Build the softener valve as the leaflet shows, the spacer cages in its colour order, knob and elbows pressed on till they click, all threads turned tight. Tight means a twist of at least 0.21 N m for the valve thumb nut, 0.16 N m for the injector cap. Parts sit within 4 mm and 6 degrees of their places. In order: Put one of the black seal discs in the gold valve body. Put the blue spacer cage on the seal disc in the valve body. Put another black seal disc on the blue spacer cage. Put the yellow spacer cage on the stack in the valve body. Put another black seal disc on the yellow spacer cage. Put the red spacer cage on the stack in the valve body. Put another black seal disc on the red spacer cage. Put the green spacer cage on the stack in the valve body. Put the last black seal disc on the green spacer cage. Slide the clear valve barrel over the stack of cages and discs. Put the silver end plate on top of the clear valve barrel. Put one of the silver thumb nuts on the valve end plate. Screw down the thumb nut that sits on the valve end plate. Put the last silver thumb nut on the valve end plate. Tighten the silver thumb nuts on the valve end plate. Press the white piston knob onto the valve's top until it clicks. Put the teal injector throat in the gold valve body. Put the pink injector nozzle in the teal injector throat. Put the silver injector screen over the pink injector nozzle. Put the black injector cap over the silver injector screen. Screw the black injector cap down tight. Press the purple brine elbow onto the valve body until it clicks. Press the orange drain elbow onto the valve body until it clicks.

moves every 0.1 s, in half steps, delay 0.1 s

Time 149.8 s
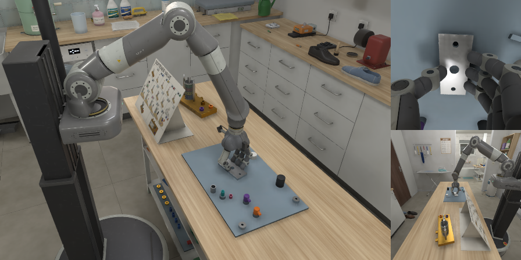C535 R538727511500600500581499559031t500473674i530527677m500527677r470527677e485574507

R500468500t500519493i500490497m500490497r500490497
R500472500
Rt500520492i500489497m500489497r500489497
hold
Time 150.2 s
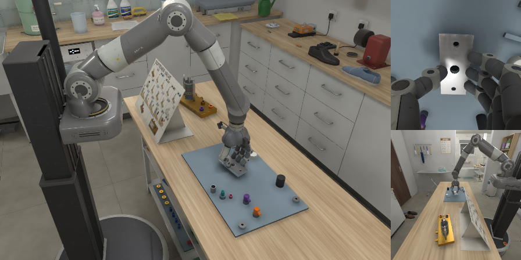C535 R538721511500600500581500559031t500473674i530528677m500528677r470528677e483570507

hold
hold
R491490527
R483482556
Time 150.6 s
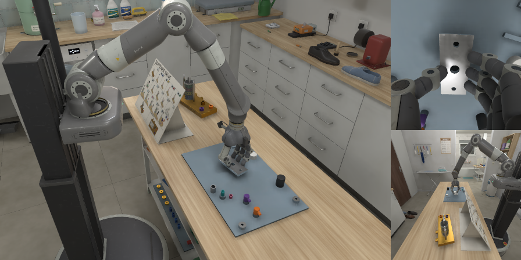C535 R538721513500600500581500559031t500473674i530528677m500528677r470528677e482570509

R474472584
R466468603
R464466613e462474575
R463466617
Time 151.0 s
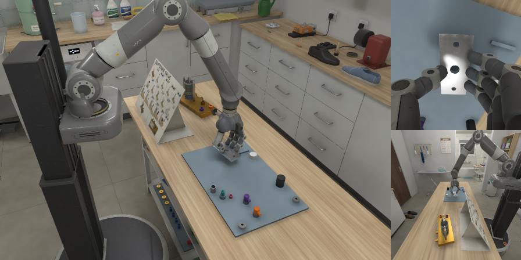C535 R531714534500600500581500559031t500473674i530528677m500528677r470528677e475564522

R464464617
R465464615
R463464615
R463464615
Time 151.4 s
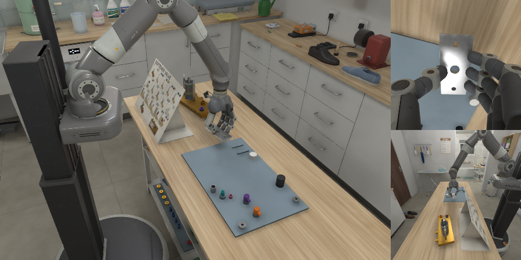C535 R523707559500600500581500559031t500473674i530528677m500528677r470528677e466560536

R463464615
R463466615
R465466615
R465464615
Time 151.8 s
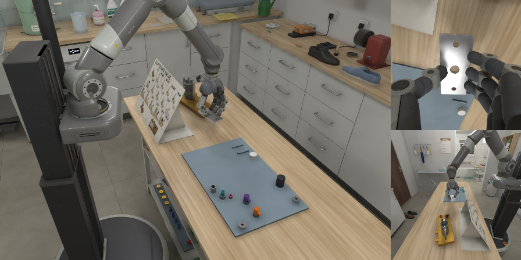C535 R514699585500600500581500559031t500473674i530528677m500528677r470528677e457559547

R465464615
R463466615501498498500
R463466615
R463466615
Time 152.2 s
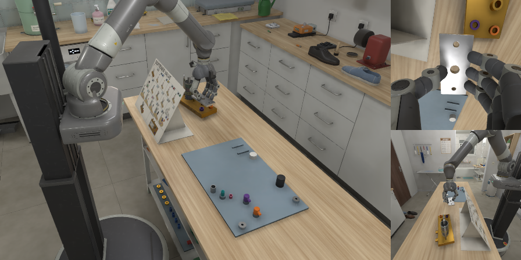C535 R506691611501600500581499559031t500473674i530528677m500528677r470528677e450561557

R464466613
R463466615
R465468615
R463472615
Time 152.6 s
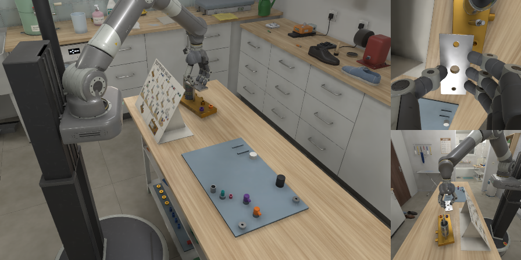C535 R498684636501600500581499559031t500473674i530528677m500528677r470528677e445567568

R463480615
R465488611
R474508584
R484522554
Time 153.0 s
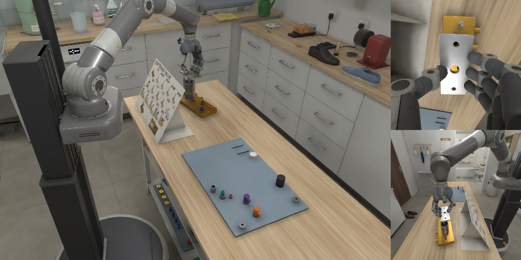C535 R491682659501600499580500559031t500473674i530528677m500528677r470528677e442581579

R495518524
hold
hold
hold
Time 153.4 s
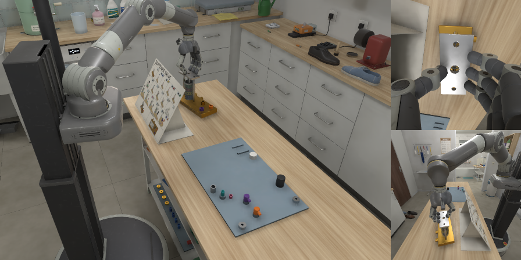C535 R490685662501600500580499559031t500473674i530528677m500528677r470528677e442585581

R500512500503498499500
R500524500
R499530497
R501530498
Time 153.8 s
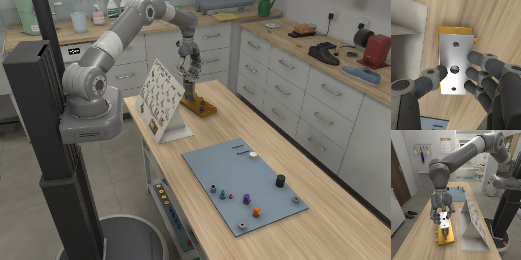C535 R490689663502600501580498560031t500473674i530528677m500528677r470528677e443586581

R500530500
R500526500
R498518499
hold
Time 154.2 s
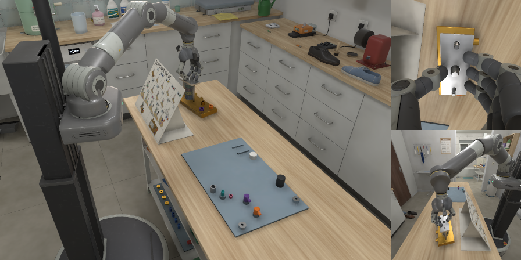C535 R490695663502600501580498560031t500474674i530518674m500529678r470528678e443589582

hold
Rt500516494i500502501m500490497r500491497
R502500501t500502499i500512503m500500499r500501499
Rt500486502i500523504m500511501r500512501
Rt500480502i500524503m500515501r500516501
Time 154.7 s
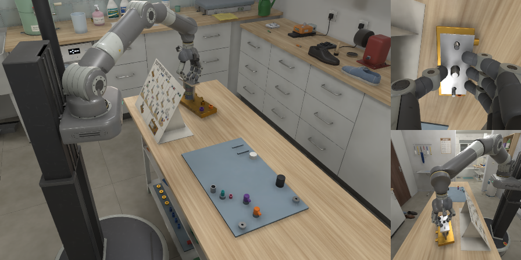C535 R490695663502600501580498560032t500473674i530521675m500529677r470529677e443589582

Rt500480502i500522502m500515501
Rt500488501m500508500
Ri500504500
hold
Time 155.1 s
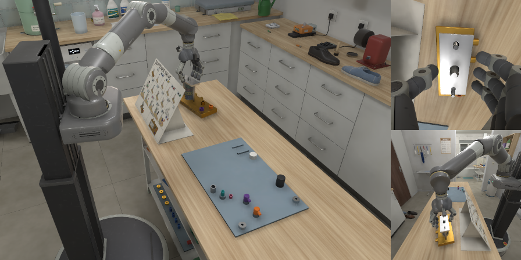C535 R490695663502600501580498560066t500455676i530545678m500544678r470544678e443589582

Ri500499500
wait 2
Rt500493502i500510502m500507501r500511501
Rt500478504i500534501m500522503r500534501
Rt500464502i500565488m500534502r500565488
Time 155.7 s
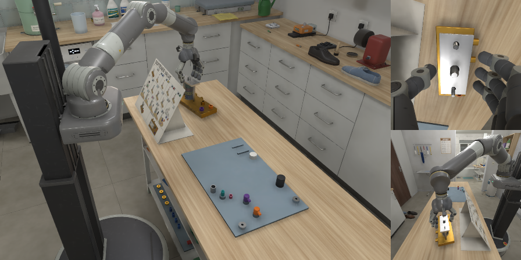C535 R490695663502600501580498560081t500447678i530556680m500552680r470556680e443589582

Rt500460498i500559485m500534499r500559485
Rt500473497i500540484m500527497r500540484
Rt500487497i500520487m500515497r500522486
Rt500493497r500512490
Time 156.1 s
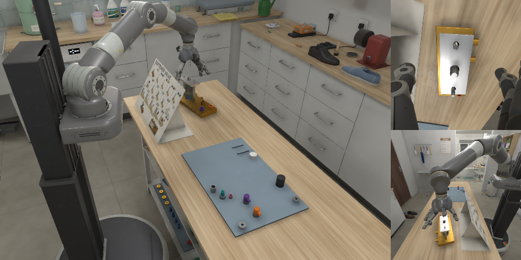C535 R490695663502600501580498560152t500411677i530617664m500589679r470618663e443589582

Rt500496498i500507494
R499496497t500497499i500504496
R502484490i500503497r500505496
R507472479500498500500i500503497
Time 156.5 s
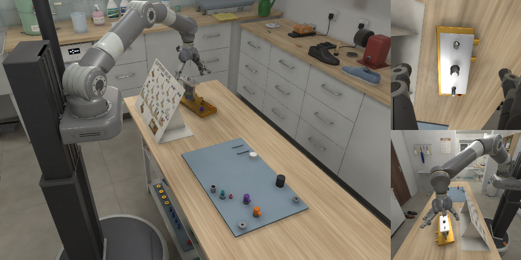C535 R490693662502600501580498560152t500407676i530621660m500591678r470621660e443587582

R519478449500496500500i500505496r500504496
R530492422500492500500t500504500i500503497m500496500r500501499
R538502399500490500500t500512500m500488500
R540506387499488502500i500501499m500488500e519442449
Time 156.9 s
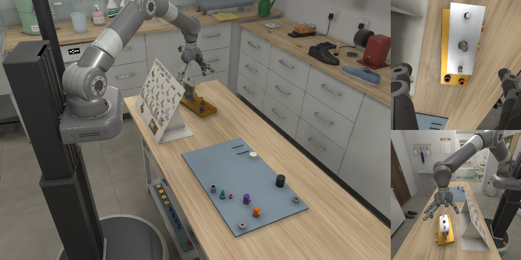C535 R496691646502600502576497564150t500412677i530624658m500585679r470625657e446575573

R542508383499486502500t500510499m500489499
R543510386499486502500t500508499m500489499
R543512386497484501500t500507500m500489500
R544512384498482499500t500507500m500488500
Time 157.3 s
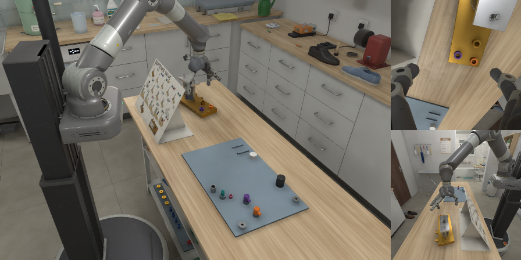C535 R506693621501600502568498573123t500424676i530625657m500570678r470625657e452565561

R542514383498482499500t500507500m500487500
R540514382499482502500t500507500m500488500
R539514384499482502500t500508500m500488500
R539514384498482499500t500508499m500488500
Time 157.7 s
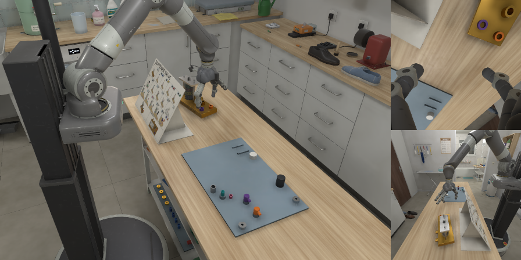C535 R515697595501600502557498582101t500431676i530625657m500556678r470625657e459560547

R537512383498480499500t500509500m500488500
R534514382499478502500t500510500m500488500
R532514381499478502500t500510500m500488500
R530514380498480499500t500510500m500488500
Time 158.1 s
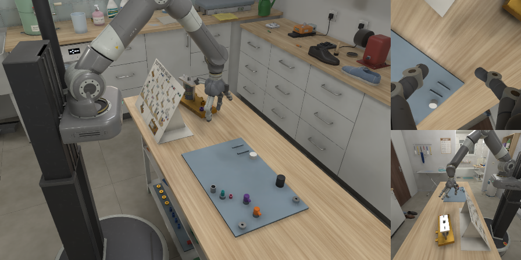C535 R523700569500600501542499591077t500441676i530625657m500541678r470625657e465558533

R529514382498480499500t500510500m500488500
R526514381500478500500t500511500m500495500
R524514378500478500500t500512500m500495500
R522514379500478500500t500512500
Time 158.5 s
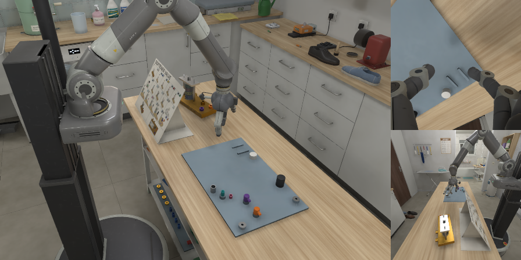C535 R529703542501600502526498597055t500453676i530625657m500532678r470625657e471557518

R519514380497478501500t500512500
R517514379497480501500t500512500
R516514379500480500500t500504499i500498502m500492498r500498502
R514514376500480500500t500503500i500499500m500500501r500499500
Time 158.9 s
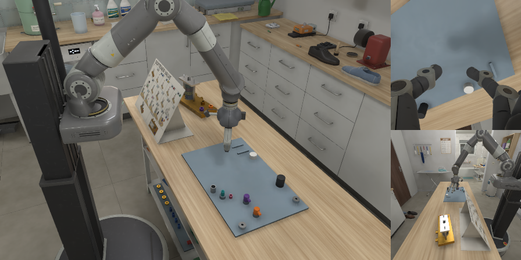C535 R533706512500600501507499600038t500465676i530624657m500526677r470624657e474559501

R512514377498480499500t500504499i500499501m500495499r500499501
R508514380498480499500t500503500i500501499m500504501r500501499e503514434
R509514378500482500500r500504496e500516433
R509514378500482500500r500503497
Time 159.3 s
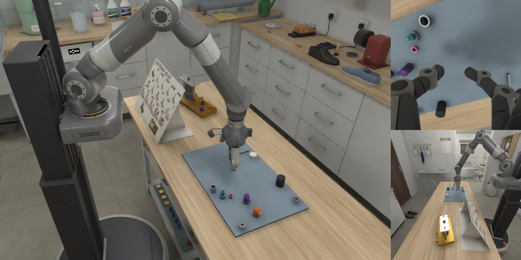C535 R535709489500600501494499600037t500468676i530625657m500528678r470623659e475562485

R506516377498482499500
R507516378498484499500r500503497
R507516379500486500500
R507516379500486500500
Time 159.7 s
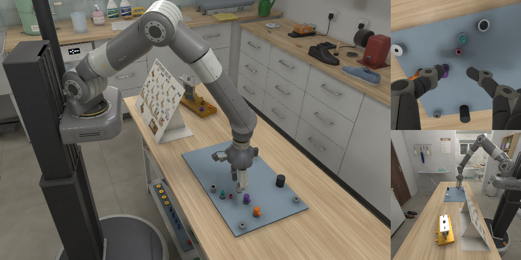C535 R537713461499600501481499598038t500468676i530625657m500529678r470622659e474568468

R506518381498486499500
R505520388499488497500
R504522411499492497500
R504520437498496499500
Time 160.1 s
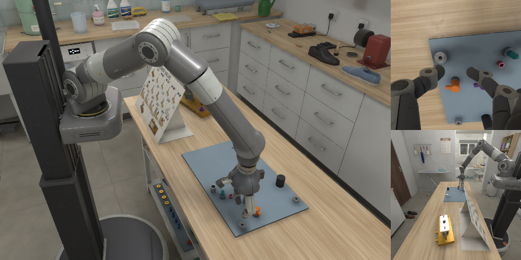C535 R538717437500600501472499596038t500468676i530625657m500529678r470622659e473577455

R502512468
hold
hold
hold
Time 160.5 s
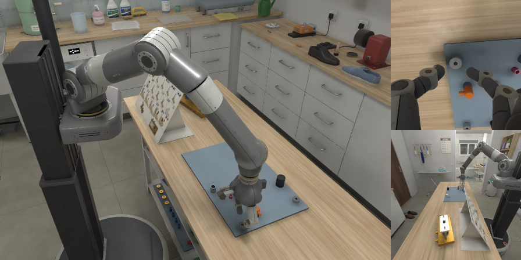C535 R539719433500600500471500596038t500468676i530625657m500529678r470622659e473579453

R500520500
R499540502
R499546502
R502538501
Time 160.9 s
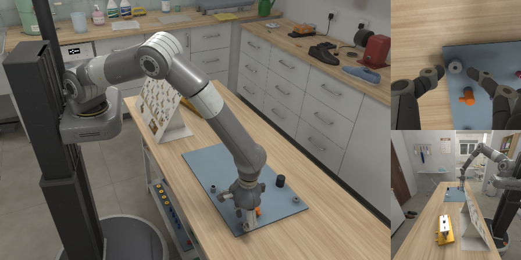C535 R539726433500600500471500596038t500468676i530625657m500529678r470622659e475583452

R499522502
R500506500
hold
Rt500504500m500496500r500503497
Rt500505500m500495500
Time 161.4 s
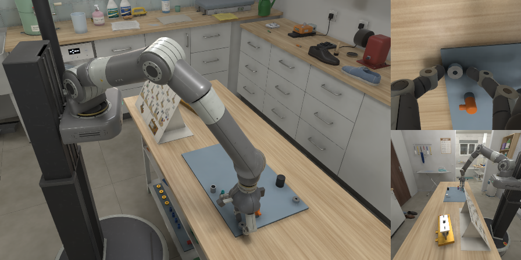C535 R539728433500600500471500596038t500468676i530625657m500529678r470622659e476585452

hold
Rt500505500m500495500r500503497
Rt500504500m500495500
Rt500504500
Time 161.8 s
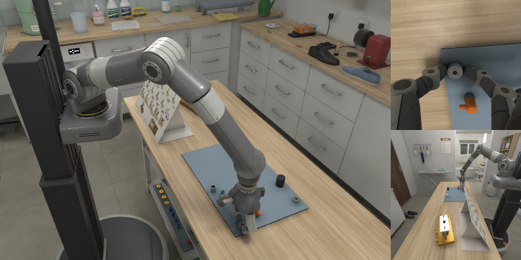C535 R539728433500600500471500596028t500473676i530625657m500525678r470621660e476585452

Rt500504500m500495500
Rt500499500m500495500
Rt500503499i500499501m500495498r500503497
Rt500508497i500494505m500487495r500500499
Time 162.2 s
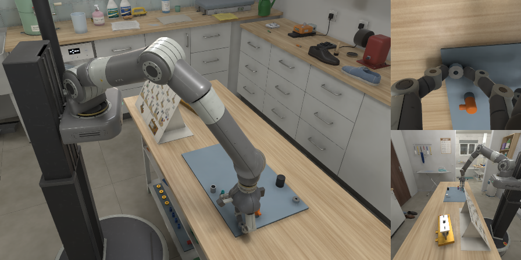C535 R539728434500600500471500596023t500475676i530625657m500522678r470621660e476585452

Rt500514495i500493506m500481492r500496503
Rt500515495i500493506m500480492r500494505
R500498500i500492506r500495504
R500486500i500492506m500480492r500496503
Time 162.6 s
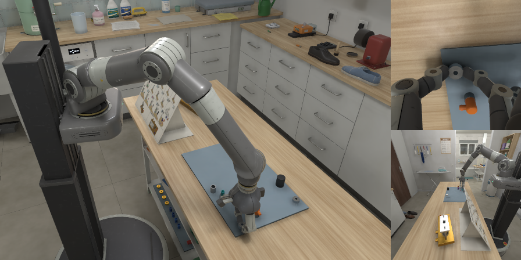C535 R539728433500600500471500596020t500477675i530617664m500520677r470613667e476585452

R500472500i500492506r500496502
R500466500i500492505r500497502
R499470502i500492505r500498501
R499484502r500495503
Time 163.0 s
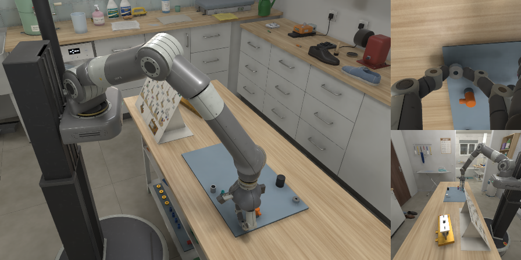C535 R539723433500600500471500596020t500477675i530608670m500520677r470609670e474581453

R500494500i500494503r500495503
hold
Ri500495502r500496502
R501494503i500495502
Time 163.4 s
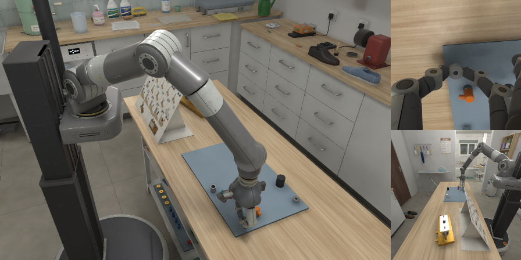C535 R539721433500600500471500596020t500477675i530601674m500520677r470604672e474580453

R502470512500498500500
R501442524500496500500i500496502r500497501
R502422553500494500500
R506416580500494500500r500497501
